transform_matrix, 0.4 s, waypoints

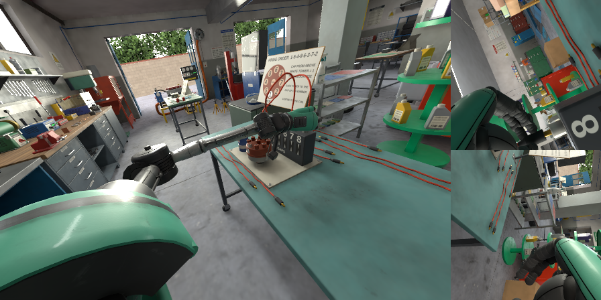R 447 -381 1138, 54 -30 -78, 56 82 8, 24, tips 15 27 124, 24 66 126, 6 66 126, -10 41 65, -22 39 59. L 713 326 1000, 89 37 -24, -40 92 -5, 9, tips 14 -35 124, 24 -58 125, 5 -59 125, -10 -43 55, -22 -42 51. Base. Head 51 22. Camera 156 72 1241, 49 72 -49, 76 -63 -17
right matrix: -0.622 0.562 0.545 0.447 0.482 0.824 -0.299 -0.381 -0.617 0.076 -0.783 1.138; gripper: 0.024; thumb: 0.015 0.027 0.124; index: 0.024 0.066 0.126; middle: 0.006 0.066 0.126; ring: -0.010 0.041 0.065; little: -0.022 0.039 0.059
left matrix: -0.205 -0.398 0.894 0.713 -0.141 0.916 0.375 0.326 -0.968 -0.049 -0.244 1.000; gripper: 0.009; thumb: 0.014 -0.035 0.124; index: 0.024 -0.058 0.125; middle: 0.005 -0.059 0.125; ring: -0.010 -0.043 0.055; little: -0.022 -0.042 0.051
base: 0.000 0.000 0.000
head: 0.891 0.385

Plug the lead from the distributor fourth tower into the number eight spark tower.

right matrix: -0.622 0.562 0.545 0.447 0.482 0.824 -0.300 -0.380 -0.617 0.076 -0.783 1.138; gripper: 0.023; thumb: 0.015 0.028 0.124; index: 0.024 0.065 0.126; middle: 0.006 0.066 0.125; ring: -0.010 0.041 0.066; little: -0.021 0.039 0.059
left matrix: -0.224 -0.399 0.889 0.714 -0.180 0.914 0.364 0.328 -0.958 -0.078 -0.276 0.991; gripper: 0.000; thumb: 0.019 -0.067 0.109; index: 0.021 -0.040 0.117; middle: 0.006 -0.043 0.118; ring: -0.010 -0.043 0.056; little: -0.022 -0.041 0.052
base: 0.000 0.000 0.001
head: 0.884 0.385
